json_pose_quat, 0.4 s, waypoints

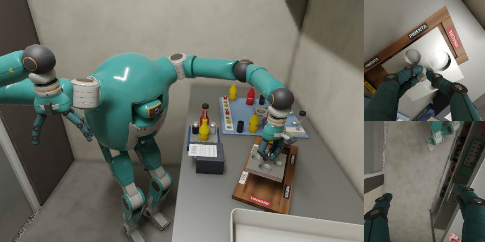R 271 -387 285, 0 -1 -100, 50 87 0, 126, tips 0 -75 146, 12 74 147, -12 74 147. L 637 179 127, 0 0 -100, -22 -97 0, 6, tips 0 11 145, 12 -10 146, -12 -15 147. Base. Camera 942 -519 707, -63 57 -53, 67 74 0
{"right": {"position": [0.271, -0.387, 0.285], "rotation": [0.003, 0.259, 0.966, -0.002], "gripper": 0.126, "thumb": [0.000, -0.075, 0.146], "index": [0.012, 0.074, 0.147], "middle": [-0.012, 0.074, 0.147]}, "left": {"position": [0.637, 0.179, 0.127], "rotation": [0.001, -0.994, 0.112, 0.000], "gripper": 0.006, "thumb": [0.000, 0.011, 0.145], "index": [0.012, -0.010, 0.146], "middle": [-0.012, -0.015, 0.147]}, "base": [0.000, 0.000, 0.000]}

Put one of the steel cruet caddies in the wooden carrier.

{"right": {"position": [0.271, -0.386, 0.286], "rotation": [0.002, 0.259, 0.966, -0.001]}, "left": {"position": [0.665, 0.151, 0.087], "rotation": [0.003, -0.992, 0.125, -0.003], "gripper": 0.000, "thumb": [0.000, -0.003, 0.138], "index": [0.012, -0.002, 0.142], "middle": [-0.012, 0.000, 0.141]}}
